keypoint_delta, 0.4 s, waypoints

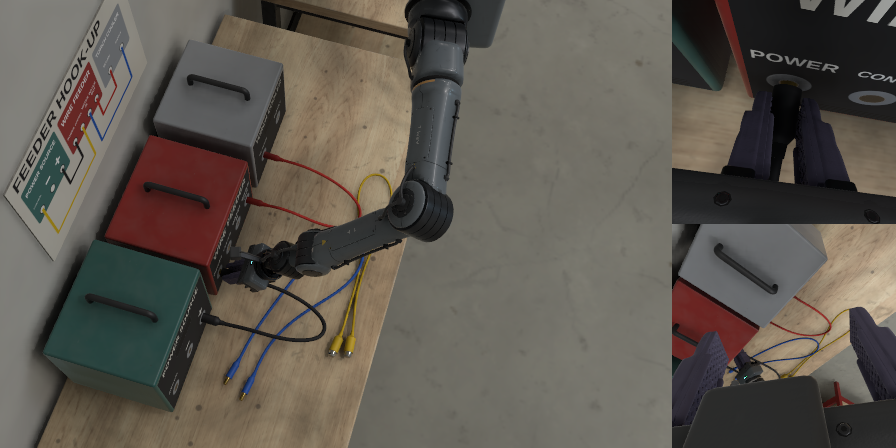R -176 1361 1208, -3 99 -13, 85 9 53, 94. L -199 1828 698, -66 74 13, 26 5 97, 20. Base. Camera 1913, 2 91 41, 100 -2 0

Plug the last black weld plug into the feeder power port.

R499499500499500501499501501 L484498507493495482503497519 B500500500
